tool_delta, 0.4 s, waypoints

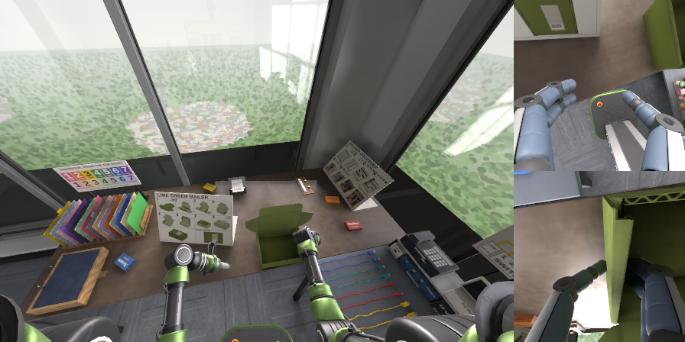R 264 940 411, -4 97 25, -99 -1 -15, 4, tips 0 4 143, 12 25 145, -12 25 146. L -171 838 277, 15 94 30, 97 -7 -24, 67, tips 0 42 145, 12 -41 147, -12 -41 147. Base. Camera 973, 0 69 73, 100 0 0

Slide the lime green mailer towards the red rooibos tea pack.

R457457510500499497496t500512493i500488496m500483494 L500500500500500500501t500500501i500500501m500500500 B500500500
